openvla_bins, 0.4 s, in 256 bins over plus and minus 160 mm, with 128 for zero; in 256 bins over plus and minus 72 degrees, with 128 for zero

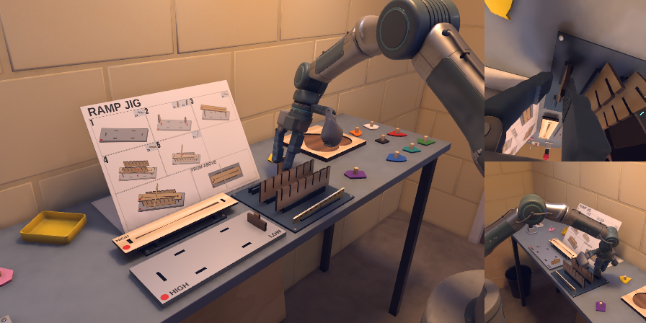R 124 9 1080, -26 95 18, 68 31 -67, 23. Camera 505, 1 -91 -42

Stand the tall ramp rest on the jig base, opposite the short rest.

128 128 128 128 128 128 6
